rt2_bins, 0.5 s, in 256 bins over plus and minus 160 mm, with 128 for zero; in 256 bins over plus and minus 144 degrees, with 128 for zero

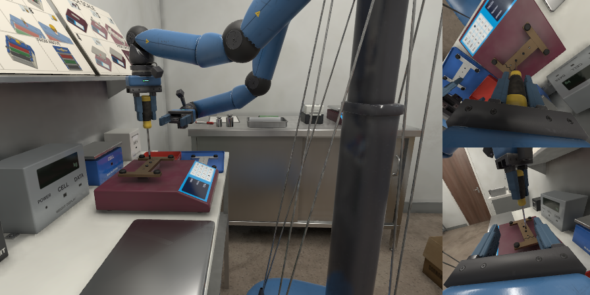R 473 -252 211, 40 91 -6, 91 -40 0, 70. L 549 -133 249, 0 0 -100, 93 37 -1, 31. Base. Camera 463 740 363, -16 -96 -25, -99 17 -1

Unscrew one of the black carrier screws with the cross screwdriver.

0 128 128 128 128 128 128 65 126 129 117 128 128 143 255 128 128 128
